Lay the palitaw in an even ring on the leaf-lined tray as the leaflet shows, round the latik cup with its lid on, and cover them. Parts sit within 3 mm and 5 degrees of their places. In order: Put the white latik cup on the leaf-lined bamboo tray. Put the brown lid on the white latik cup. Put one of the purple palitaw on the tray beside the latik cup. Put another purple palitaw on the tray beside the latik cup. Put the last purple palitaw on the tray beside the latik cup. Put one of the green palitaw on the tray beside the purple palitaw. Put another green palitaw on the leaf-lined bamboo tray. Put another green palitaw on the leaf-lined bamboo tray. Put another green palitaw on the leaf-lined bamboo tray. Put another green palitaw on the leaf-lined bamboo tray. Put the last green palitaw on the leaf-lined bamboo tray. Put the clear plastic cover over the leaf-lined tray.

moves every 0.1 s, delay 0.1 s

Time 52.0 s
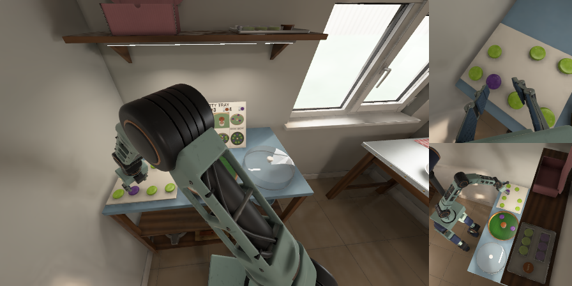C541 R408650347467592524558500582063e487531291

R485510496500497501500
R494509499
R499505500
hold
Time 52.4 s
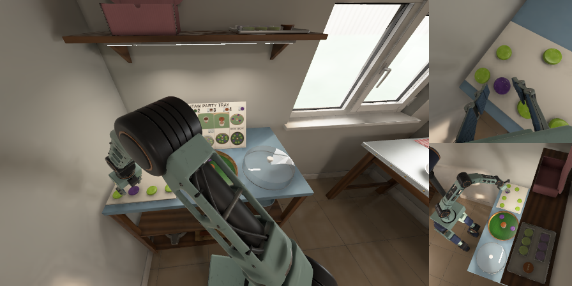C541 R404654346466591523556500583064e484534293

R500500500
hold
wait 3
R498504502
R497509503
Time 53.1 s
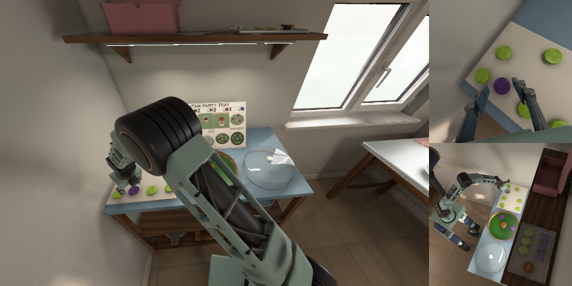C541 R403654347466591523556500583063e483534293

R497514502
R498516501
R499513500
R500509500
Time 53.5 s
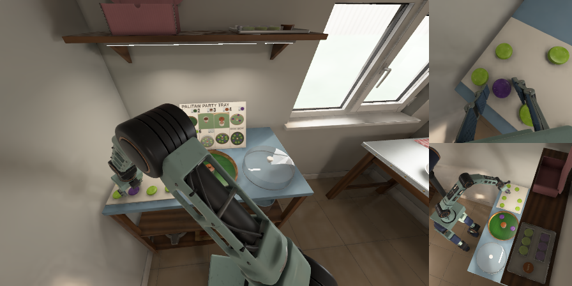C541 R402661347466591523556500583064e481538295

hold
hold
R500500500500500500484
hold
